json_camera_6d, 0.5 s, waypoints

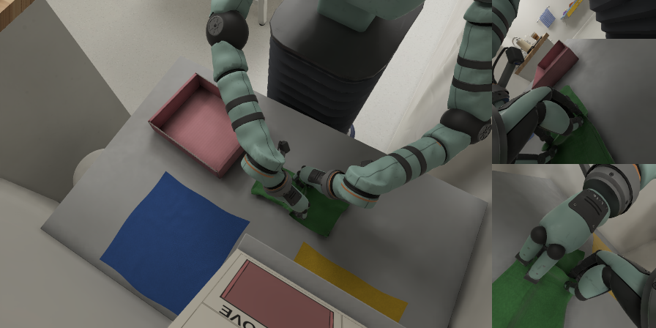R 122 109 788, 3 36 93, 75 61 -26, 0, tips 14 35 102, 18 47 104, 4 48 104. L 160 53 809, 3 36 93, 85 48 -21, 0, tips 13 -36 102, 18 -48 104, 3 -48 104. Base. Camera 1598, -3 -36 -93
{"right": {"position": [0.122, 0.109, 0.788], "rotation": [0.664, -0.705, 0.251, 0.748, 0.611, -0.262], "gripper": 0.000, "thumb": [0.014, 0.035, 0.102], "index": [0.018, 0.047, 0.104], "middle": [0.004, 0.048, 0.104]}, "left": {"position": [0.160, 0.053, 0.809], "rotation": [0.520, -0.801, 0.295, 0.853, 0.476, -0.214], "gripper": 0.000, "thumb": [0.013, -0.036, 0.102], "index": [0.018, -0.048, 0.104], "middle": [0.003, -0.048, 0.104]}, "base": [0.000, 0.000, 0.000]}

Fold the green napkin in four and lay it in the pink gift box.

{"right": {"position": [0.120, 0.096, 0.758], "rotation": [0.665, -0.704, 0.250, 0.747, 0.612, -0.261], "gripper": 0.000, "thumb": [0.014, 0.045, 0.098], "index": [0.017, 0.039, 0.101], "middle": [0.004, 0.045, 0.103]}, "left": {"position": [0.159, 0.040, 0.779], "rotation": [0.520, -0.801, 0.295, 0.853, 0.476, -0.214], "gripper": 0.000, "thumb": [0.014, -0.045, 0.099], "index": [0.017, -0.039, 0.101], "middle": [0.003, -0.046, 0.102]}, "base": [0.000, 0.000, 0.000]}
